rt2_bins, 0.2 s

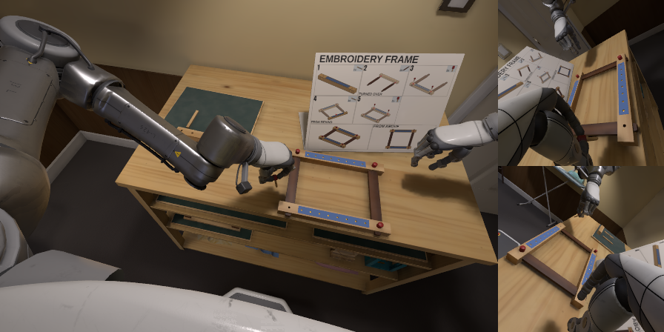R 592 -365 108, 0 4 -100, 0 100 4, 17, tips 15 28 134, 17 74 135, 7 47 80, -11 43 71. L 463 25 100, 9 -1 -100, -56 83 -6, 1, tips 18 -39 122, 19 -63 124, 7 -47 72, -11 -45 64. Base. Head 13 55. Camera 126 15 631, 56 13 -82, 23 -97 0

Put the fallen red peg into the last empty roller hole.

0 128 128 128 128 128 128 214 128 128 128 128 128 128 128 128 128 128 128 128 122 120 128 143 104 125 255 128 128 128 128 128 128 128 128 127 128 127 128 128 128 128 128 128
